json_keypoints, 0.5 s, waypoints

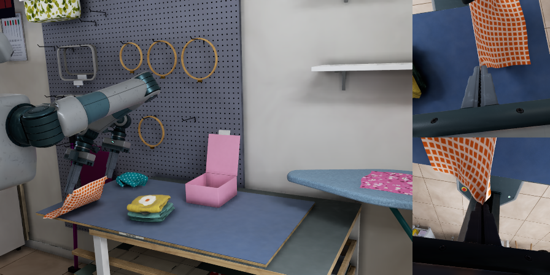R 347 4 145, -45 9 -89, -3 -100 -8, 2. L 573 -1 146, -37 9 -92, 4 100 8, 1. Base. Camera -739 -1284 657, 85 49 -20, 49 -87 -4
{"right": {"points": [400.7, -6.8, 251.5, 347.0, 14.5, 145.8, 346.2, -7.1, 144.1]}, "left": {"points": [617.2, -12.0, 257.3, 573.3, 9.5, 147.2, 572.5, -11.8, 145.4]}, "base": [0.0, 0.0, 0.000]}

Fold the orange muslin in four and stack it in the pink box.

{"right": {"points": [400.1, -40.7, 227.1, 346.4, -20.3, 121.2, 345.7, -40.2, 119.6]}, "left": {"points": [615.7, -46.8, 232.3, 572.1, -26.0, 122.0, 571.4, -46.1, 120.3]}}
